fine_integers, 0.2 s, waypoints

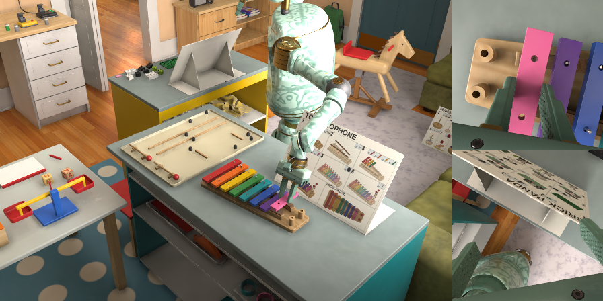R 327 -363 382, 41 -2 -91, -2 -100 1, 110. L 90 816 85, 22 27 -94, 76 -65 -1, 27. Base. Camera 196 2119 1127, 6 -83 -55, -100 -8 0
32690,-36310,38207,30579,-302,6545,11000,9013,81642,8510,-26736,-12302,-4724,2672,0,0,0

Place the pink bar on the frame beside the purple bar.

32702,-36334,38362,30664,-163,6562,11000,9000,81677,7101,-26740,-12311,-4729,0,-5,-18,1
